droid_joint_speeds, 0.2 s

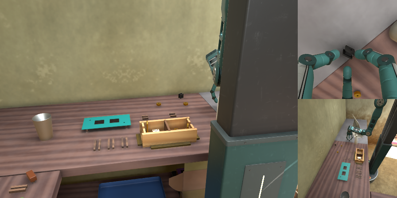R joints 13 1 96 -35 -78 -117, 396 -135 55, 0 0 -100, -27 96 0, 35, tips 0 -26 153, 22 13 152, -22 13 153. Torso joints 837. Base. Camera -621 358 534, 91 -11 -39, -13 -99 -3

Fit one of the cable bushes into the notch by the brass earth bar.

[-0.01, -0.02, -0.02, -0.01, 0.02, 0.03, 0.76, 0.000, 0.000, 0.000, 0.000, 0.000, 0.000, 0.000, 0.000, 0.000, 0.000, 0.000, 0.000, 0.00]
